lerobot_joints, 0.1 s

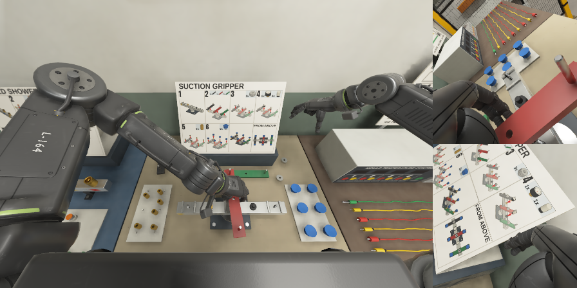R joints 76 76 -71 103 97 -59 -15, 513 -324 282, 0 0 -100, 77 64 0, 81, tips 13 -11 103, 20 89 104, 5 90 105, -9 34 56, -18 33 50. L joints 100 16 -124 133 38 -34 60, 280 -61 158, 1 0 -100, -10 99 0, 30, tips 12 -17 104, 20 -60 105, 5 -60 105, -8 -34 48, -18 -34 44. Torso joints 808. Base. Head 0 52. Camera 129 -2 651, 61 0 -79, 0 -100 0
{"right_j1.pos": 76.0, "right_j2.pos": 75.7, "right_j3.pos": -71.5, "right_j4.pos": 103.3, "right_j5.pos": 96.8, "right_j6.pos": -59.4, "right_j7.pos": -15.0, "right_grip.pos": 100, "right_thumb_x.pos": 12.6, "right_thumb_y.pos": -10.6, "right_thumb_z.pos": 103.2, "right_index_x.pos": 19.9, "right_index_y.pos": 88.9, "right_index_z.pos": 104.3, "right_middle_x.pos": 5.3, "right_middle_y.pos": 89.6, "right_middle_z.pos": 105.3, "right_ring_x.pos": -8.6, "right_ring_y.pos": 33.9, "right_ring_z.pos": 55.6, "right_little_x.pos": -18.2, "right_little_y.pos": 32.7, "right_little_z.pos": 50.3, "left_j1.pos": 100.3, "left_j2.pos": 16.1, "left_j3.pos": -124.4, "left_j4.pos": 132.9, "left_j5.pos": 37.8, "left_j6.pos": -34.2, "left_j7.pos": 59.8, "left_grip.pos": 37, "left_thumb_x.pos": 12.4, "left_thumb_y.pos": -17.2, "left_thumb_z.pos": 104.4, "left_index_x.pos": 20.0, "left_index_y.pos": -59.8, "left_index_z.pos": 105.4, "left_middle_x.pos": 4.6, "left_middle_y.pos": -60.0, "left_middle_z.pos": 105.2, "left_ring_x.pos": -8.1, "left_ring_y.pos": -34.4, "left_ring_z.pos": 48.0, "left_little_x.pos": -18.0, "left_little_y.pos": -33.9, "left_little_z.pos": 43.6, "t1.pos": 808.1, "forward.pos": 0.0, "left.pos": 0.0, "turn_left.pos": 0.0, "pan.pos": -0.1, "tilt.pos": 52.1}

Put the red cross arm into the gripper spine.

{"right_j1.pos": 76.2, "right_j2.pos": 75.7, "right_j3.pos": -71.4, "right_j4.pos": 103.3, "right_j5.pos": 96.9, "right_j6.pos": -59.6, "right_j7.pos": -14.9, "right_grip.pos": 100, "right_thumb_x.pos": 12.5, "right_thumb_y.pos": -10.3, "right_thumb_z.pos": 103.3, "right_index_x.pos": 19.9, "right_index_y.pos": 89.0, "right_index_z.pos": 104.3, "right_middle_x.pos": 5.3, "right_middle_y.pos": 89.6, "right_middle_z.pos": 105.3, "right_ring_x.pos": -8.6, "right_ring_y.pos": 34.1, "right_ring_z.pos": 55.6, "right_little_x.pos": -17.7, "right_little_y.pos": 32.6, "right_little_z.pos": 50.9, "left_j1.pos": 99.6, "left_j2.pos": 14.9, "left_j3.pos": -127.0, "left_j4.pos": 131.9, "left_j5.pos": 36.2, "left_j6.pos": -30.4, "left_j7.pos": 56.4, "left_grip.pos": 19, "left_thumb_x.pos": 16.0, "left_thumb_y.pos": -47.2, "left_thumb_z.pos": 94.3, "left_index_x.pos": 17.9, "left_index_y.pos": -44.3, "left_index_z.pos": 101.5, "left_middle_x.pos": 4.3, "left_middle_y.pos": -45.5, "left_middle_z.pos": 100.0, "left_ring_x.pos": -8.2, "left_ring_y.pos": -34.5, "left_ring_z.pos": 47.7, "left_little_x.pos": -17.8, "left_little_y.pos": -34.0, "left_little_z.pos": 43.6, "t1.pos": 806.5, "forward.pos": 0.0, "left.pos": 0.0, "turn_left.pos": 0.0, "pan.pos": 0.0, "tilt.pos": 52.0}
